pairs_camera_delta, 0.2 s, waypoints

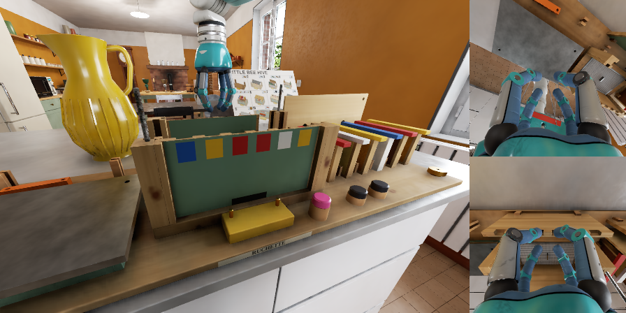R -48 -124 414, 0 91 41, 90 18 -39, 30, tips 0 -21 123, 22 0 123, 0 22 123, -22 0 123. L -258 -118 140, -1 91 42, -7 -41 91, 30, tips 0 22 123, 22 0 123, 0 -22 123, -22 0 123. Base. Head -17 24. Camera 209, 0 -91 -41

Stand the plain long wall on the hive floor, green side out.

R: position x=+0 y=+17 z=+9 rotation rx=+0.1 ry=+0.0 rz=+0.1 index index_x=+1 index_y=+0 index_z=+0 ring ring_x=-1 ring_y=+0 ring_z=+1 | L: position x=+1 y=+0 z=+0 grip=+1 thumb thumb_x=+0 thumb_y=+1 thumb_z=+0 index index_x=+1 index_y=+0 index_z=+0 middle middle_x=+0 middle_y=-1 middle_z=+0 ring ring_x=+0 ring_y=+0 ring_z=+0 | base forward=+0 left=+0 turn_left=+0.1 | head pan=+0.1 tilt=+0.0
